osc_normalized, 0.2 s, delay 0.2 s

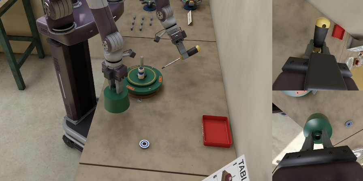R 440 -278 180, -1 1 -100, 100 -6 -1, 30. L 559 101 170, 62 -11 -78, 49 -72 49, 29. Base. Camera 1015 -925 944, -44 60 -67, 81 58 -1

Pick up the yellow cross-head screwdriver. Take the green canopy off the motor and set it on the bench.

[-0.004, -0.003, -0.184, 0.000, 0.000, 0.000, 0.99, -0.029, 0.020, 0.029, 0.197, -0.207, -0.206, 0.60, 0.000, 0.000, 0.000]
